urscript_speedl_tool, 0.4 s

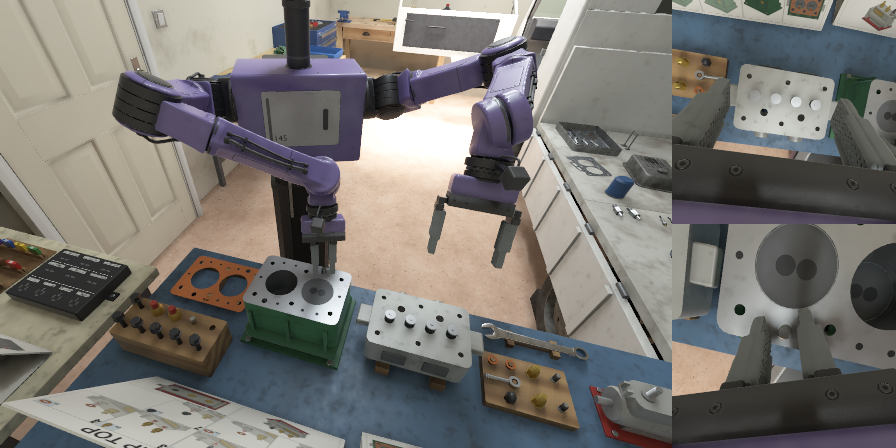R -9 544 480, 4 92 -38, -99 0 -11, 28. L 226 361 360, -13 89 -44, -96 0 27, 94. Base. Camera 701, 2 65 76, 100 -3 0

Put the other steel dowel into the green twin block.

speedl(in_tool([0.047, 0.035, -0.092, -0.01, 0.00, 0.02]), a=5) # right
rq_move(180) # right
speedl(in_tool([-0.001, -0.001, 0.000, 0.00, 0.00, 0.00]), a=5) # left
rq_move(0) # left
set_base([0.000, 0.000, 0.000])
